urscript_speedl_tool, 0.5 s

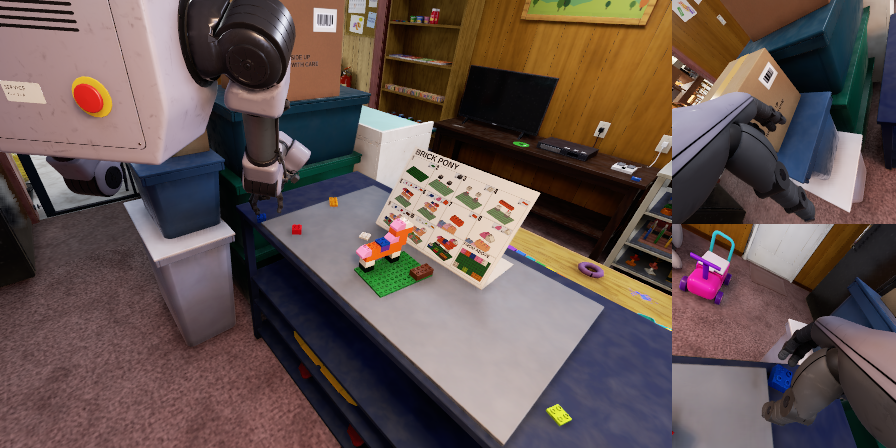R -206 588 1000, 0 100 0, -99 0 -14, 58, tips 15 10 125, 24 83 125, 5 83 125, -11 40 66, -27 38 59. L -575 290 1003, 0 100 0, -8 0 -100, 96, tips 15 12 123, 26 -105 124, 5 -106 125, -16 -106 122, -40 -102 103. Base. Camera 642, 3 53 84, 100 -5 0

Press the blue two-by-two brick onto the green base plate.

speedl(in_tool([-0.027, 0.041, 0.003, 0.00, 0.01, -0.12]), a=5) # right
rq_move(100) # right
set_thumb([0.000, 0.000, 0.000]) # right
set_index([0.000, 0.000, 0.000]) # right
set_middle([0.000, 0.000, 0.000]) # right
set_ring([0.000, 0.000, 0.000]) # right
set_little([0.000, 0.000, 0.000]) # right
speedl(in_tool([0.000, 0.000, 0.000, 0.00, 0.00, 0.00]), a=5) # left
rq_move(0) # left
set_thumb([0.000, 0.000, 0.000]) # left
set_index([0.000, 0.000, 0.000]) # left
set_middle([0.000, 0.000, 0.000]) # left
set_ring([0.000, 0.000, 0.000]) # left
set_little([0.000, 0.000, 0.000]) # left
set_base([0.000, 0.000, 0.000])
